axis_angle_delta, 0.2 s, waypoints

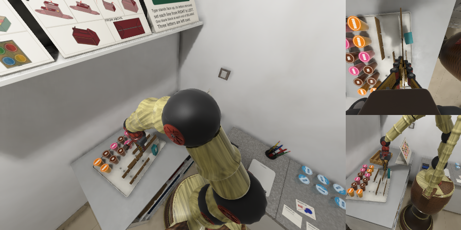R 431 252 1012, 1 0 -100, -78 -62 -1, 2. Base. Camera 50 170 1748, 62 -21 -75, -32 -95 0

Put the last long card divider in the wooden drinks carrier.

position: 8.5 -12.3 -1.0; rotation: -0.38 -0.13 -0.92 3.9; gripper: 0.0
base: 0.0 0.0 0.0
